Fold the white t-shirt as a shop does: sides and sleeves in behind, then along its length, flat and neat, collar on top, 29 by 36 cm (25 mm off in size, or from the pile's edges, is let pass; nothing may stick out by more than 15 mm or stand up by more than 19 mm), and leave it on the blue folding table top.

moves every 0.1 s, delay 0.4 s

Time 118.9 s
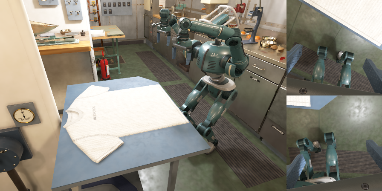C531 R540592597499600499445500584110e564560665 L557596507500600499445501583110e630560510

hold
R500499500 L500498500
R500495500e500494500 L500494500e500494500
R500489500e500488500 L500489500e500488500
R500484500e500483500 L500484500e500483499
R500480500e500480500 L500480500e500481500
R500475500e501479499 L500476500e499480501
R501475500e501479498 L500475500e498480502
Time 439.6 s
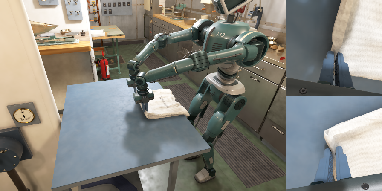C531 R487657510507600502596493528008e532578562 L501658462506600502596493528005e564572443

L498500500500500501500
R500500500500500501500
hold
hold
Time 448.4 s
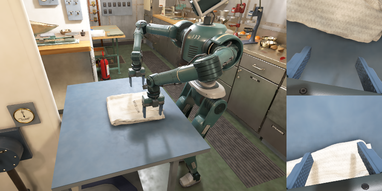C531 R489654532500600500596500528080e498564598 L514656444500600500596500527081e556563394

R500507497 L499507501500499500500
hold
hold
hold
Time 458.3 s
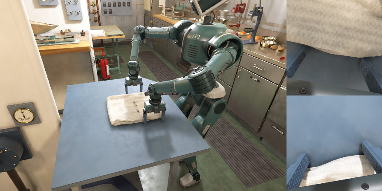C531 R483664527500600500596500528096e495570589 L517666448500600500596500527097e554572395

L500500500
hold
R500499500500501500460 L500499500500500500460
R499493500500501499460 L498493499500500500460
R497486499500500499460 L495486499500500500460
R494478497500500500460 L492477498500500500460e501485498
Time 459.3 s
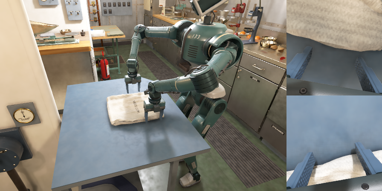C531 R481658527500600500596499527064e496567591 L515660446500600500596500528068e555569394

R477495487 L466495497
R473498485 L462497498
R471498484 L459498499
R470498482 L456498500
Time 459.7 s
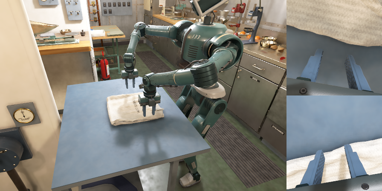C531 R474650523501600500596500527028e495563589 L505651445500600500596500527032e553565396

R470499482 L457499501
R470500482 L458499501
R472501484 L462500501500500500500
R476505486 L469505501
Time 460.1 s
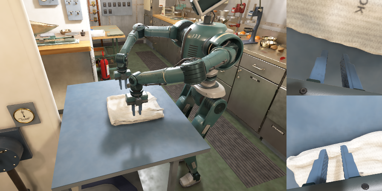C531 R462649516501600500596499527024e493566579 L487650444500600500596500527024e544567404

R481511490 L476512501
R486513492 L483514501
R490511494 L489513501
R495506498 L495507500
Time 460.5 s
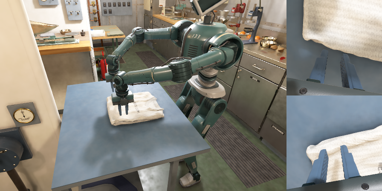C531 R450649509501600500596499527024e492570566 L470651444501600500596499527024e535571415

L499502500
R500500500
hold
hold
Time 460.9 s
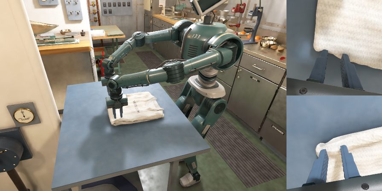C531 R446654506501600500596499527024e493575559 L465656445500600500596500527024e532576422

R500501500 L500501500
R500502500 L500503500
R500505500 L500505500
R500506500 L500505500501499500500
R500507500 L500506500
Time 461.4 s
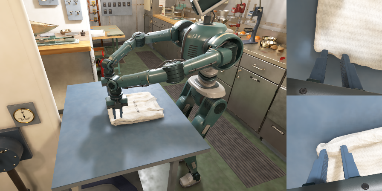C531 R445654506501600500596500527024e493575559 L465656445500600500596500527024e532575422

R500507499 L500508500
R500508499 L500509500
R500508500 L500508500
R500508500 L499507500
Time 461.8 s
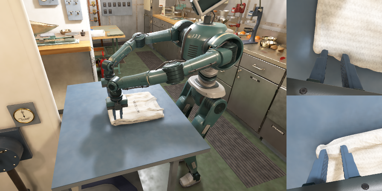C531 R445657506501600500596500527024e493577558 L465658444500600500596500528024e532577422

R500508500500499501500 L499507500
R501507500 L500507500
R501506500 L500507500
R500505500 L500505500
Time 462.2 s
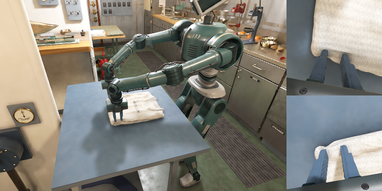C531 R445660506501600500596499527024e494579557 L465662444500600500596500528024e532579423

R500504500 L500504500
R500503500
hold
hold
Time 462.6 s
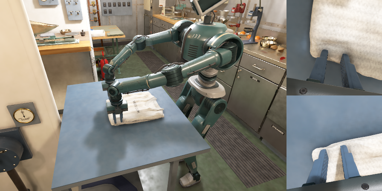C531 R446662506500600500596500528024e494580557 L465664444500600500596500528024e532581424

R500497499 L500496500
R500491499 L500490500
R500485500 L500483500
R500479500 L500478500
R499474500 L500474500
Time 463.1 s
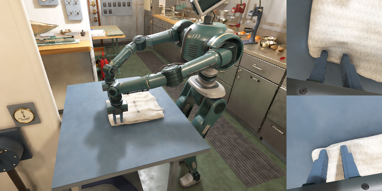C531 R446663506500600500596500528024e494580557 L465664445500600500596500528024e532581424

R501473499501500500516 L501472500500500499516
R505473498 L504472499
R508473497500501499532 L507473499500500500526
R513473496e498480509 L511474498
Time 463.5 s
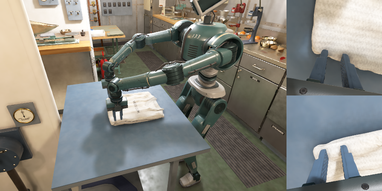C531 R446655506500600500596500528024e493575559 L465656445500600500596500528024e532575421

R517474495500500500530e500478509 L514474497499500500524
R520476495 L516475496e511481484
R522477493500500499528 L517476496500500499523e513481484
R522476493 L518476496e514481484
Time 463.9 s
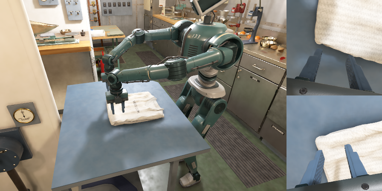C531 R448643505500600500596500527047e492567563 L467644444500600500596500528053e535568416

R522478493500500500526 L519479496500500500523
R521479493 L518480496
R521481493 L518481496
R521481493 L519481496
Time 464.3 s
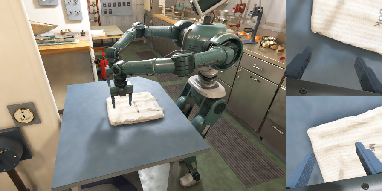C531 R458632502500600500596500527083e492558566 L474633443500600500596500528085e540559408

R522481493 L520481496
R523482493 L521482497
R523483492 L521483497
R524484491 L522483496
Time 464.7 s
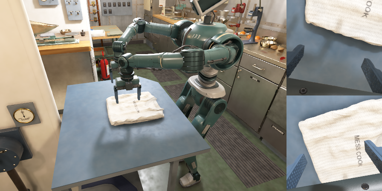C531 R467623499500600500596500527104e493551568 L483624441500600500596500528104e547554402

R525484491 L523485496
R523486492 L522487497
R520489493 L520489497
R515493495 L514492498
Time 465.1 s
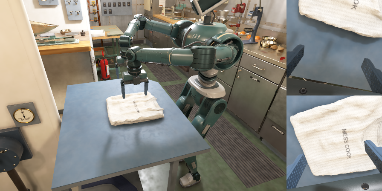C531 R477615496500600500596500527104e495546568 L492616440500600500596500528104e555550397

R510495496 L510495498
R505497498 L505497499
R502499500
hold
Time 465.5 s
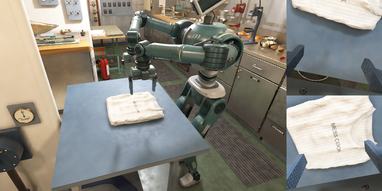C531 R487609493500600500596500527104e496543566 L501610438500600500596500528104e561548393

L500501500500501500500
hold
L500500500
hold
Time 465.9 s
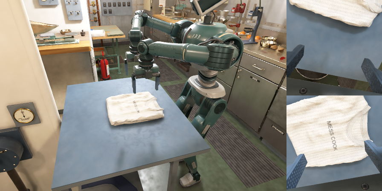C531 R489608492500600500596500527104e496542566 L503609438500600500596500528104e562548392

Le499507499
Le499515497
Le499520496
Le498521497
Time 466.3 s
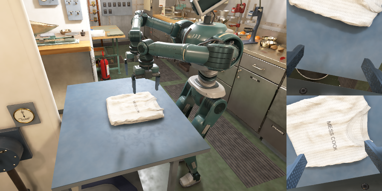C531 R489608492500600500596500527104e496542566 L503609438500600500596500528104e562548392

Le498520498
R500500500500500500460 L500500499500499500460e498520499
R503502501500500500460 L503502502500499500460e499516499
R507504504500500500460 L506504506500500500460e500510499
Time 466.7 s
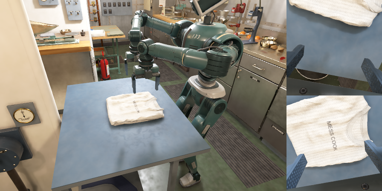C531 R489608492500600500596500527104e496542566 L503609438500600500596500527104e562556391

R513507508500500500460 L511507510500500500460e500504500
R518510510500500500460 L516511515500500500460
R521513512500500500460 L519514518500500500460
R523517513500500500460 L521517520500500500460
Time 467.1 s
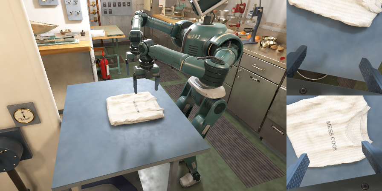C531 R491609493500600500596500527086e496542567 L504610439500600500596500528086e561563390

R524519514501500499460 L521519521500500500460
R523519514501500499460 L521520521500500500460
R522520513500500500460 L520521520500500500460
R521521512 L519522520
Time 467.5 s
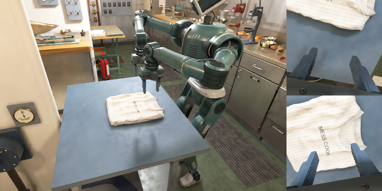C531 R500615498500600500596500527050e496543571 L512616447500600500596500528050e561565390

R517518509 L515519517e495520504
R511513506 L510513511e498537506
R509510505 L508511508e503557509
R508510505 L508511506e505558514
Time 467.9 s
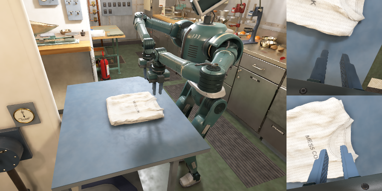C531 R509624504500600500596500527014e495546574 L521625456500600500596500528014e559570391

R509512506e499502498 L509513507e506549515
R513517507 L511518512e507547519
R515522508500499500500 L514523515e510546522
R516526509 L516527517500499500500e513542522
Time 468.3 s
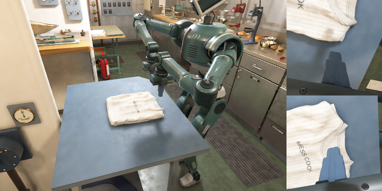C531 R514629507500600500596500527000e494548574 L526631461500600500596500528000e560591395

R516527509 L516528518e513534520
R516527509 L515529518e513528517
R515529508 L514530517e513522514
R512530506 L511531513e513516510
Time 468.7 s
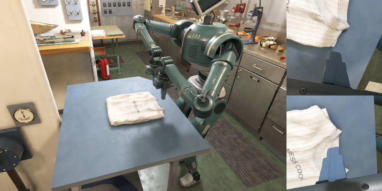C531 R520639510500600501596500528000e493552573 L531640467500600500596500528000e564610404

R508530505 L508531510e511511506
R504528503 L503527505
R501524501 L500522502
R499518500 L499517500
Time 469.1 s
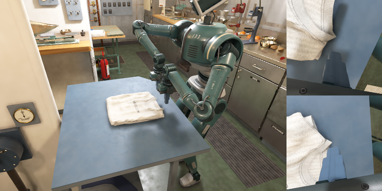C531 R526652514500600501596500528000e492561570 L537654475500600500596500528000e570621410

R499512500 L499511499
R499506499 L499505499
L500501500
R500500500
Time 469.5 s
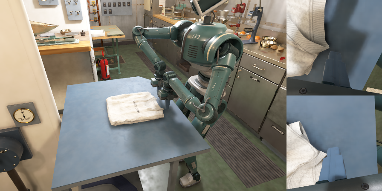C531 R527663515500600501596500528000e492569568 L538664476500600500596500528000e573623411

hold
L499500500
R499500500 L498500500
R497500499 L497500500
R495500498 L496500499
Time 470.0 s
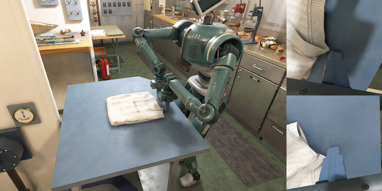C531 R527664514500600500596500528000e492570568 L538665476500600500596500528000e574623411

R494500498 L495500498
R494500498 L494500498499500499500
R493500498 L493500498
R493500498 L493500498
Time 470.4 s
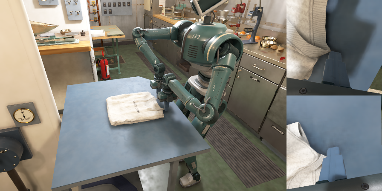C531 R526664514500600500596500528000e492570568 L537665476500600500596500528000e574623411

R493500498499501500500 L493500498
R494500498 L494500498
R495500499 L495500499
R496500499 L496500499
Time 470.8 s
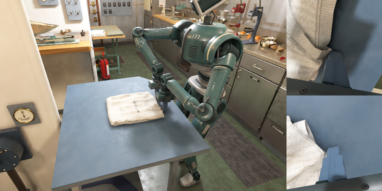C531 R523664513500600501596500528000e492569568 L534665475501600499596500528000e572623411

L497500499
hold
hold
hold
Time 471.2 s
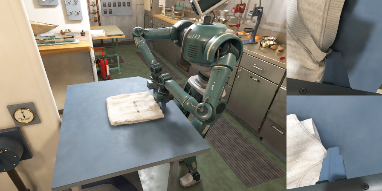C531 R520664513500600500596500527000e492569569 L532665474501600500596500528000e571622411

R501500500 L501500500
R502500500 L503500501
R505500501 L505500501500501500500
R507499502 L506500501
R508499502 L508500502
R508500502 L509499502
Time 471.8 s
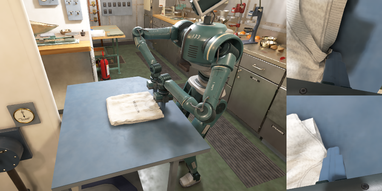C531 R521664513500600500596500527000e492569569 L532665474500600500596500528000e571622411

R507500502 L508499502500500501500
R507500502501499500500e500498494 L507500502
R505500501 L505500502
R503500501 L503500501
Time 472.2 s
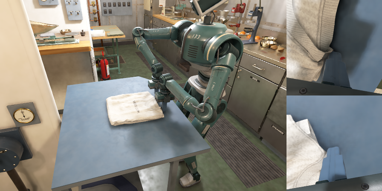C531 R524664513500600500596500527000e492569569 L535665475500600500596500527000e572623411

hold
L501500500
hold
hold
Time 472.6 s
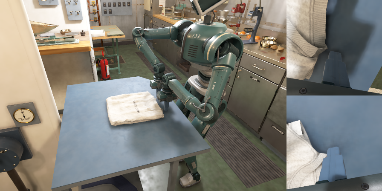C531 R526664514500600500596500528000e492569567 L537665476499600500596501527000e574623411

R500500501 L499501501
R499500502 L498502502
R499500504 L498502503
R499500505 L497503504501500500500
R499500505499501500500 L497503504
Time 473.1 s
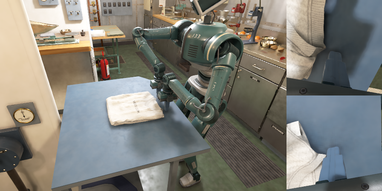C531 R526664514500600500596500528000e492569568 L538665476500600500596500527000e574623411

R499500504 L497502504
L497501503
L496500502
L495500501
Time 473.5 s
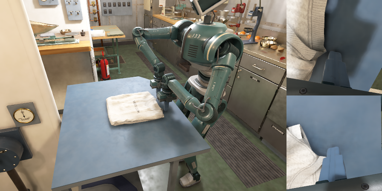C531 R526664516500600500596500528000e492569570 L537666477500600500596500527000e573623412

L495500499
L494500498
L492500497
L492500497500500499500
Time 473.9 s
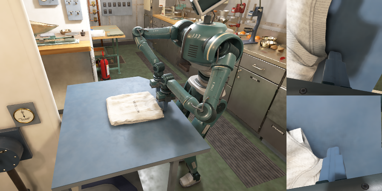C531 R526664517500600500596500527000e492569571 L535666478500600501596500527000e572624414

L493500497
L495500497
L496500498
hold
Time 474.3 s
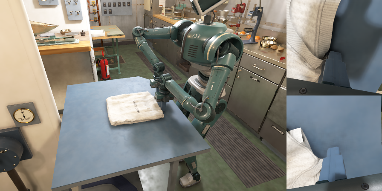C531 R526664517500600500596500527000e492569571 L532667477500600500596500527000e571623414

hold
hold
hold
hold
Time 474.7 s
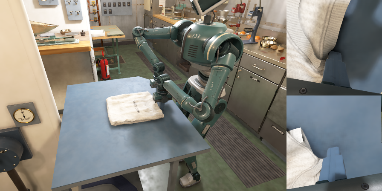C531 R526664517500600500596500527000e492569571 L530667476501600500596499527000e570623413

L501500500
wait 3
L504500501
L508499503
L511499503500499501500
R501500500501499501500 L513498502
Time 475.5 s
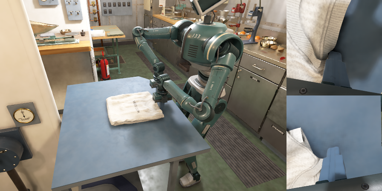C531 R526664517500600500596500527000e492569571 L530667476501600500596499527000e570623413

R501500499 L512496498
R501500497500500500500 L509494493
R502501493 L506491489
R503501490 L505487486
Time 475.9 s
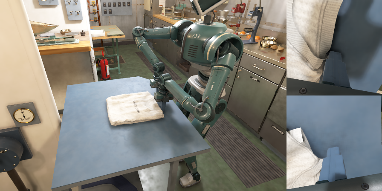C531 R526664517500600500596500527000e492569570 L534666477500600501596500528000e572623413

R502501489 L503485485
R501501491 L502484486
R499501494 L501484488
R497501497 L500484490
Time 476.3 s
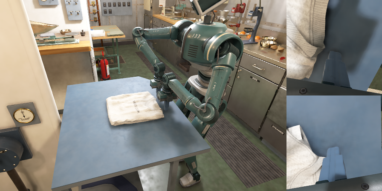C531 R527664514500600500596500528000e492570567 L538663474500600501596500528000e575621409

R496500498 L498484490499500500500
R495500499 L497484490e494491492
R495500499 L496484490
R495500499 L496483491
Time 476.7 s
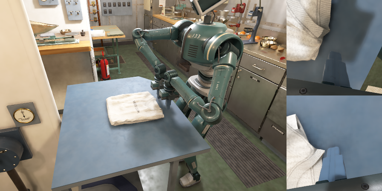C531 R527665511499600500596500528000e492571565 L538656468500600501596500528000e576618405

R495500499 L495483492
R495500499 L495484491
R495500499 L494484491e495486492
R496500499 L493484492e492480489
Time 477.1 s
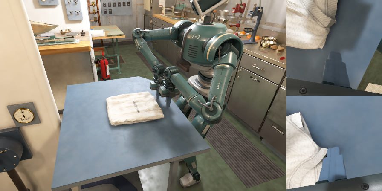C531 R525665510500600500596500528000e492570565 L537648464500600500596500528000e574614401

R496500499 L493484492e492478488
R496500499 L493485491e494478488
R496500499 L493486492e495479490
R497500499 L494488494e495481492
